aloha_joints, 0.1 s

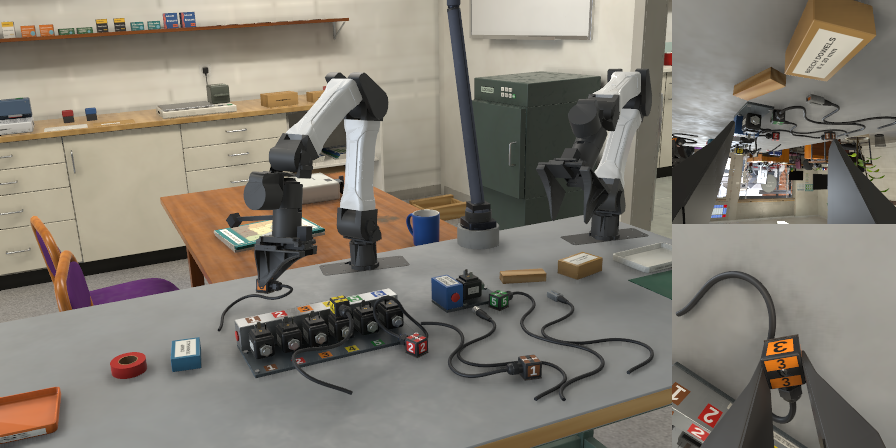R joints -49 -10 130 46 86 -105, 225 -537 57, 21 -13 -97, -81 54 -25, 27. L joints 47 -41 142 34 84 -14, 218 119 114, 41 -59 -70, 87 48 10, 75. Camera 1514 -615 551, -94 17 -29, 19 98 -6
[0.826, -0.724, 2.481, 0.595, 1.472, -0.242, 1.00, -0.858, -0.169, 2.266, 0.803, 1.498, -1.835, 0.36]

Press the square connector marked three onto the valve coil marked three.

[0.826, -0.724, 2.481, 0.595, 1.472, -0.242, 1.00, -0.855, -0.203, 2.130, 0.957, 1.501, -1.829, 0.23]
